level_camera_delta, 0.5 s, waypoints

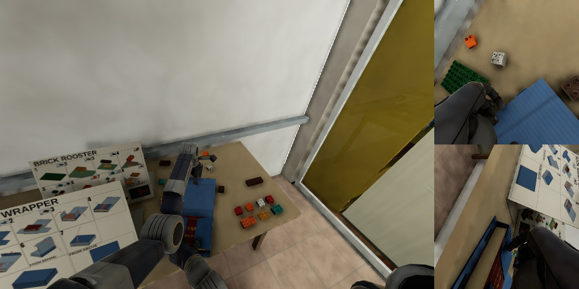R -121 637 214, 4 63 78, -100 -2 6, 48, tips 12 4 125, 15 90 125, 6 43 74, -10 40 66, -21 39 59. L -101 627 492, -4 93 -37, -9 -37 -92, 37, tips 15 -11 113, 15 -83 115, 6 -44 74, -10 -40 66, -21 -39 60. Base. Camera 1444, 0 61 79, 100 0 0

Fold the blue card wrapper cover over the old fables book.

R500510500498500498501t507502500i506505499m500500501r500500500l500500501 L500512509500499500499t499500500i500501499m500500500r501500500l500499500 B500500500
